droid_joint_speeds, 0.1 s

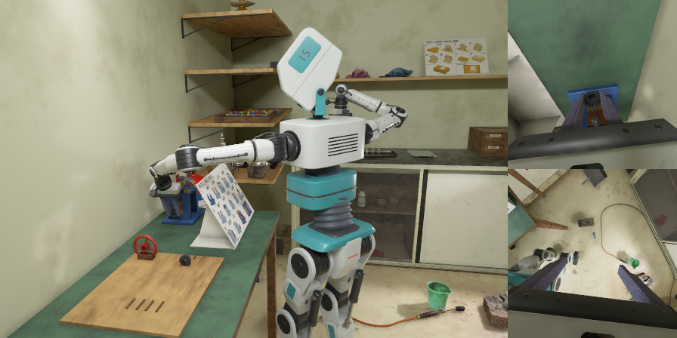R joints 168 83 -135 118 -66 115 -143, 300 -400 339, 0 0 -100, 0 -100 0, 128. L joints 83 71 -101 75 -67 56 128, 529 452 72, 29 -31 -91, 73 69 0, 35. Torso joints 389. Base. Camera -958 1050 659, 79 -56 -24, -58 -81 -2

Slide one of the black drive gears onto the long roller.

[0.00, 0.00, 0.00, 0.00, 0.00, 0.00, 0.00, 0.00, 0.02, -0.03, 0.00, 0.01, -0.03, 0.00, 0.09, 1.00, 0.000, 0.000, 0.000, 0.00]
